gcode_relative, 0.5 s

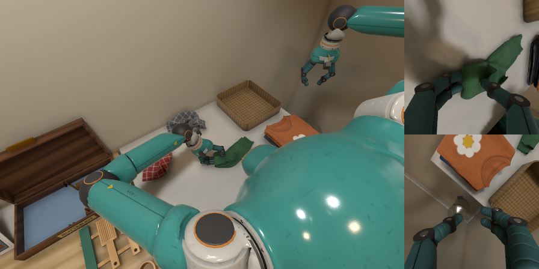R 328 -439 1031, -1 -1 -100, 71 70 -1, 32, tips 0 -25 145, 12 24 147, -12 24 147. L 356 23 826, -21 -46 -87, -36 -79 50, 32, tips 0 25 145, 12 -24 146, -12 -24 146. Base. Camera 1 254 1545, 55 -27 -79, -53 -85 -8

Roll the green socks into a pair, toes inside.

T1 G91 G1 X0.0 Y0.0 Z0.0 A0.0 B0.0 C0.0 S31.3
T2 G91 G1 X0.5 Y-0.3 Z-0.3 A0.0 B0.0 C0.0 S17.2
T2 M100 (thumb) 0.0 -7.5 -0.1
T2 M100 (index) 0.0 6.4 0.0
T2 M100 (middle) 0.0 6.6 0.0
